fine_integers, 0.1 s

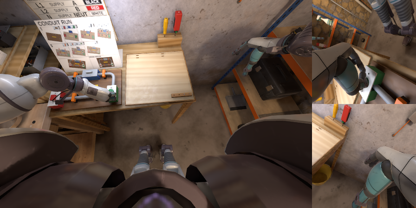R 501 -477 1061, 0 0 -100, 100 1 0, 119, tips 21 -14 152, 30 130 154, 6 130 155. L 399 254 944, 43 -10 -90, 39 92 9, 0, tips 24 -47 133, 28 -64 135, 9 -55 85. Base. Head -3 69. Camera 112 -3 1501, 36 -2 -93, -5 -100 0
50056,-47728,106122,22065,22335,-11,11900,2135,-1360,15191,2992,12961,15360,578,13029,15451,39948,25422,94392,5573,26214,-93,0,2383,-4743,13286,2785,-6430,13534,903,-5461,8485,0,0,0,-491,11998

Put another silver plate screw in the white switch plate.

50056,-47727,106122,22055,22320,-41,11900,2125,-1353,15192,2996,12954,15362,572,13022,15453,40004,24518,96392,5573,26214,-93,0,2416,-4925,13257,2785,-6530,13434,903,-5461,8685,7,9,0,-493,11992
